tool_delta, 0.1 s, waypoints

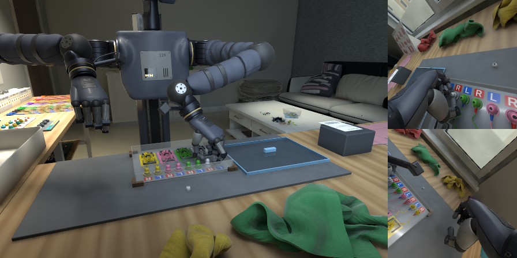R -226 179 543, 0 100 0, 53 0 -85, 11, tips 18 28 107, 17 66 108, 6 43 74, -10 40 66, -21 39 60. L 37 302 623, -1 100 1, -87 -1 50, 11, tips 17 -28 107, 18 -66 107, 6 -44 74, -10 -41 65, -21 -38 59. Base. Camera 324, -1 30 95, 100 2 0

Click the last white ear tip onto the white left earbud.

R500500500500500500501t500500500i499500500m500500499r500500500l500500500 L501500494500500500499t500500500i500500500m500500499r500501501l500499501 B500500500
